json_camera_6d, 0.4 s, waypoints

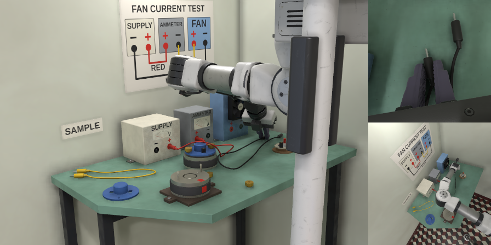R 296 48 1510, 31 66 68, 86 10 -49, 13. Base. Camera 435, -3 -97 -24
{"arm": {"position": [0.296, 0.048, 1.510], "rotation": [0.395, -0.743, 0.540, 0.864, 0.100, -0.494], "gripper": 0.013}, "base": [0.000, 0.000, 0.000]}

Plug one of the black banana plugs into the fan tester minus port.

{"arm": {"position": [0.294, 0.043, 1.510], "rotation": [0.390, -0.741, 0.547, 0.870, 0.100, -0.484], "gripper": 0.000}, "base": [0.000, 0.000, 0.000]}
